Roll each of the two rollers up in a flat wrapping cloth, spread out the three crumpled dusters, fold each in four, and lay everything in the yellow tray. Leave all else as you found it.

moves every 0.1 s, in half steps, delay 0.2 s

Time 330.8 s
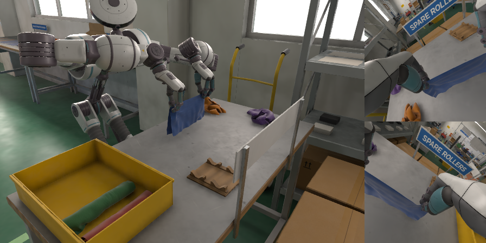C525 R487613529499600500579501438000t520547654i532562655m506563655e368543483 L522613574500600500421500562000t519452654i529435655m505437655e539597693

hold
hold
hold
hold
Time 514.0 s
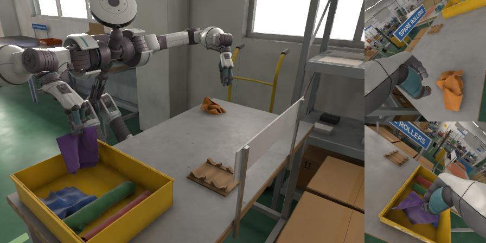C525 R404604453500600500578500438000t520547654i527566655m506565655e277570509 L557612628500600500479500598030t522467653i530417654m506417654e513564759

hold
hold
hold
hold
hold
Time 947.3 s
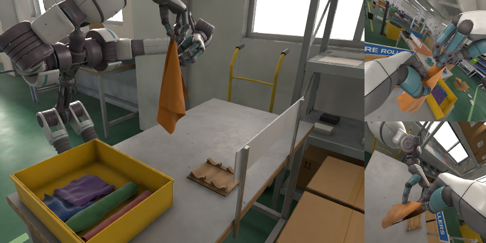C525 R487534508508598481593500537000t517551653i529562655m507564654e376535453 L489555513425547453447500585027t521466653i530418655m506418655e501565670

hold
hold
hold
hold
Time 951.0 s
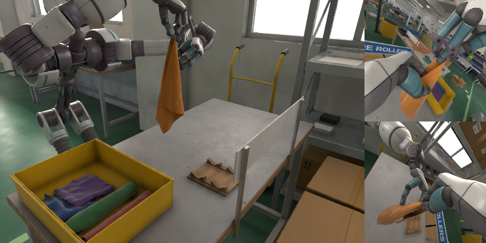C525 R487534508510598481588500547000t517551653i529562655m507564654e377537453 L487559513422547458453500588027t521466653i530418655m506418655e501568668

R500500498500484502500 L499528496498508502500
R500500500500484502500 L499528496498506502500
R500500500500486500500 L501528496499506504500
R500500500502486500500 L501528496499504504500e501512494
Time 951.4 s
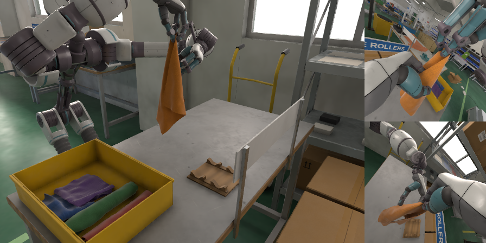C525 R487534508512598483582500557000t517551653i529562655m507564654e378539453 L486565512419545463458500591027t521466653i530418655m506418655e502573665

R500500500502484500500 L501528496500504502500
R500500498500484500500 L502528498500504502500
R498500500500484500500 L504528499497504504500
R500500500500484500500e504502501 L504528499
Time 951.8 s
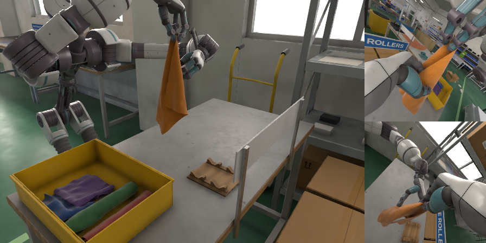C525 R487534508514598485576500566000t517551653i529562654m507564654e379541453 L486570511417544465461500592027t521466653i530418655m506418655e502576664

R500500500500484500500 L505528497499500504500
R500498500500484500500 L505526497
R500506498500484502500 L502536498499500504500
R502500498500484500500 L504526499
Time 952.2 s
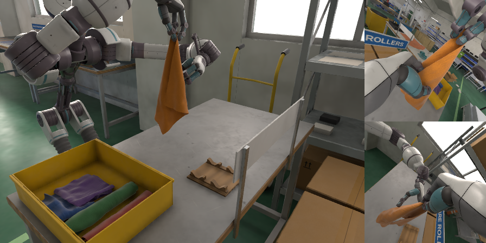C525 R487533508516598486568499574000t517551653i529561654m507564654e380542453 L487576511416541466462500593027t521466653i530418655m506418655e502578663

R500498500500484500500 L506528499497500504500
R500498500500484500500 L506526499
R498498500500486500500 L504526499500500502500
R500500498500490502500 L502520498500500502500
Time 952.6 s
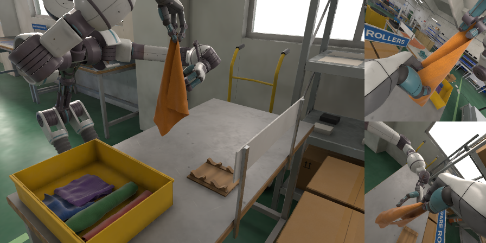C525 R488534508517598488559500581000t517551653i529561654m507564654e382544454 L488582510415539465462500593027t521466653i530418655m506418655e501583663

R500500500500492502500 L502516498
R500500500500494500500 L500510498500500502500
L500504500
hold
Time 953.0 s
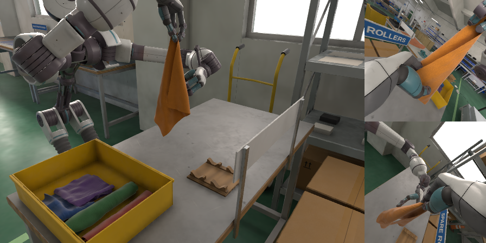C525 R488534508517598489552500585000t517551653i529561654m507564654e384544455 L489586510414538465462500593027t521466653i530418655m506418655e501586663

hold
hold
hold
hold
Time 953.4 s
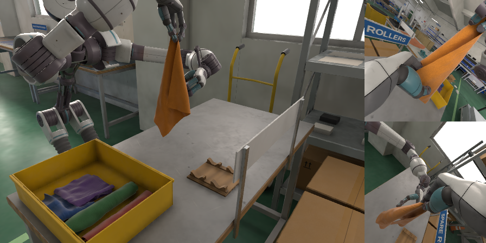C525 R487534508518598489552500585000t517551653i529561654m507564654e384545455 L488586510414537465462500593027t521466653i530418655m506418655e500586663

hold
hold
hold
hold
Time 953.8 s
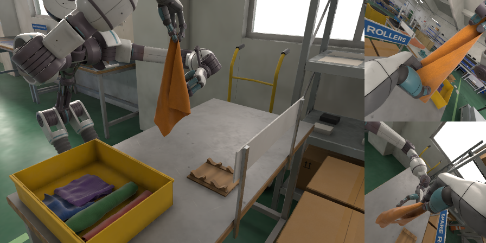C525 R487534508518598489552500585000t517551653i529561654m507564654e384545455 L488586510414537465462500593027t521466653i530418655m506418655e500586663

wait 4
L504504501500504502500
L510510499497508504500
L516516498497510506500
L520520499499512508500
L522522501498514512500
L522522501496516512500
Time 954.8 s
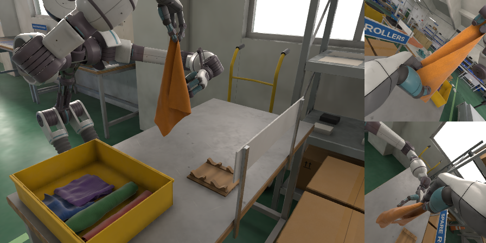C525 R487534508518598489552500585000t517551653i529561654m507564654e384545455 L490588510412535469467500594027t521466653i530418655m506418655e501589661

L520520501497514510500
L516516500497512508500
L512512502499508506500e495528475
L508508499499506506500e495528479
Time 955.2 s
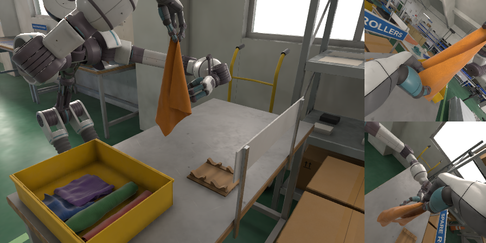C525 R488534508518598489552500585000t517551653i529561654m507564654e384545455 L494592511407528477476500597027t521466653i530418655m506418655e500595654

Le498516488
hold
L500498500
hold
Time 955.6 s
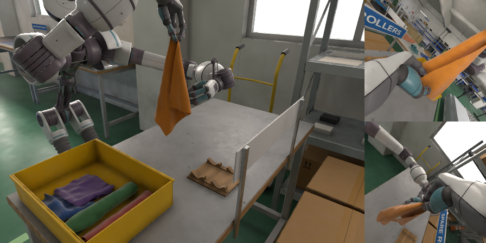C525 R487534508518598489552500585000t517551653i529561654m507564654e384545455 L496594511405524481481500598027t521466653i530418655m506418655e500600650

hold
hold
hold
hold
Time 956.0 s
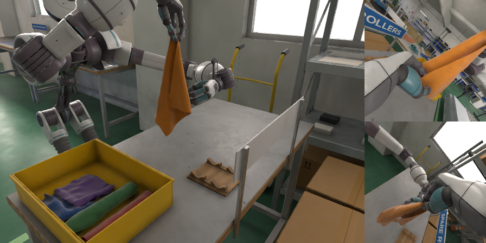C525 R487534508518598489552500585000t517551653i529561654m506564654e384545455 L496594511405524481481500598027t521466653i530418655m506418655e500600650

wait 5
L500496500
L498492500
L498490500
L498492500
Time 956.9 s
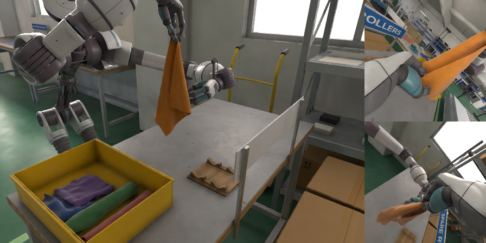C525 R487534508518598489552500585000t517551653i529561654m507564654e384545455 L496594511405524481481500598027t521466653i530418655m506418655e500600650

hold
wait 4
Lt500496500i500505500m500504500
Lt500494500i500507500m500506500
Li500507500m500506500
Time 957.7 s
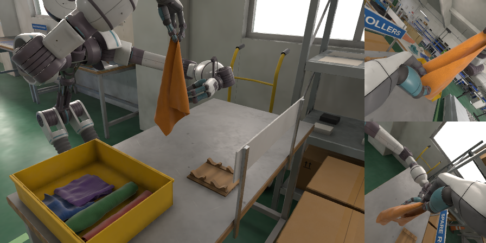C525 R487534508518598489552500585000t517551653i529561654m507564654e384545455 L496592511405524481481500598027t521466653i530418655m506418655e500599650

Lt500495500i500507500m500506500
Lt500495500i500507500m500506500
Lt500495500i500507500m500506500
Lt500495500i500507500m500506500
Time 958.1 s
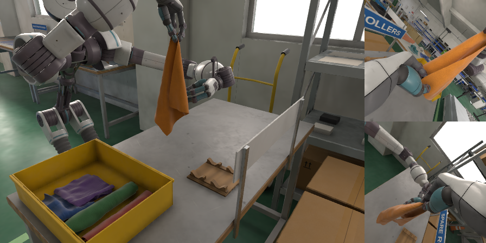C525 R487534508518598489552500585000t517551653i529561654m507564654e384545455 L496592511405524481481500598013t521460653i530427655m506425655e500599650

Lt500495500i500508499m500506500
Lt500495500m500506500
Lt500494499i500505498m500506499
Lt500491497i500508497m500503498
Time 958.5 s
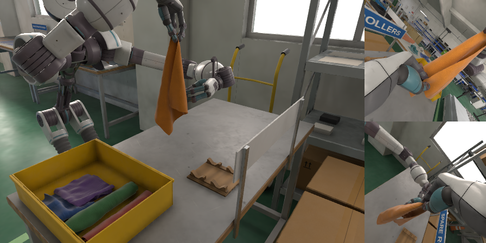C525 R487534508518598489552500585000t517551653i529561654m507564654e384545455 L496592511405524481481500598000t522454654i530434656m506433655e500599650

Lt502480493i499516494m500506496
Lt503470488i498522491m501509495
Lt503468487i498524490m501510495
hold
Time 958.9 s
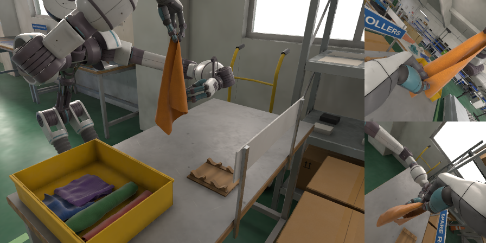C525 R487534508518598489552500585000t517551653i529561654m507564654e384545455 L496592511405524481481500598000t522454654i530435656m506436654e500599650

hold
hold
hold
hold
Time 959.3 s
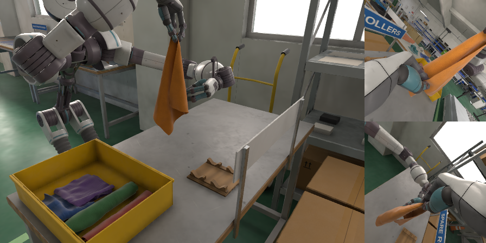C525 R487534508518598489552500585000t517551653i529561654m507564654e384545455 L496592511405524481481500598000t521453654i530436655m506439653e500599650

hold
hold
hold
hold
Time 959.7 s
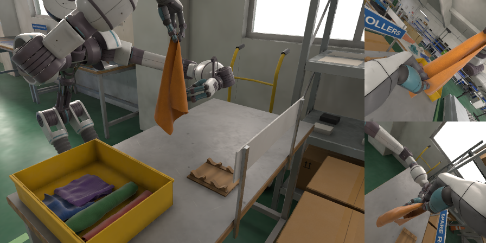C525 R487534508518598489552500585000t517551653i529561654m507564654e384545455 L496592511405524481481500598000t521453654i530436655m506439653e500599650

hold
hold
hold
hold
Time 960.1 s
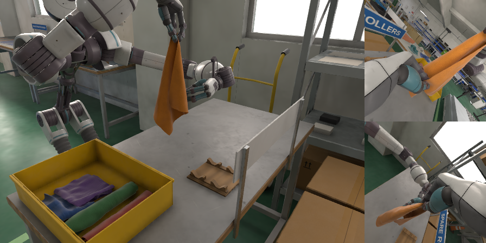C525 R487534508518598489552500585000t517551653i529561654m507564654e384545455 L496592511405524481481500598000t521453654i530436655m506439653e500599650

R498500502500502500500 L501498506501498496500
R496500501500508502500 L504494513501498492500
R492500501502514502500 L505490521503496490500
R490498501502516502500 L506490527504492488500
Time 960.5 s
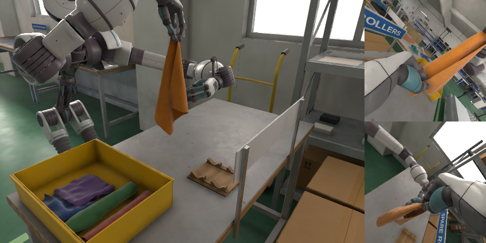C525 R487534508517598489553500585000t517551653i529561654m507564654e383545455 L496592512405526481480500598000t521453654i530436655m506439653e500599651

R488500498502518502500 L508490529504490486500
R488500500502522502500 L508488531504492484500
R488502500504522503500 L508486531504492482500
R488502500504522503500 L508486531504492482500
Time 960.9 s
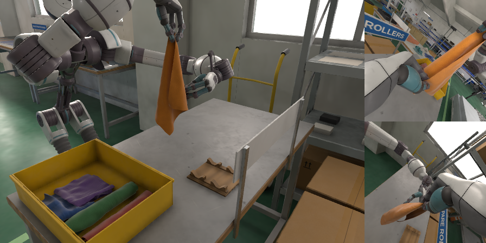C525 R485534507514598488563500577000t517551653i529561654m507564654e381544453 L498590517409534477475500597000t521453654i530436655m506439653e500595658

R488504498504522503500 L508488529504492484500
R488504500502522502500 L506488529504492484500
R490506501502522502500 L508486529504492482500
R490506501504522503500e479490491 L506486529504492482500e495466540
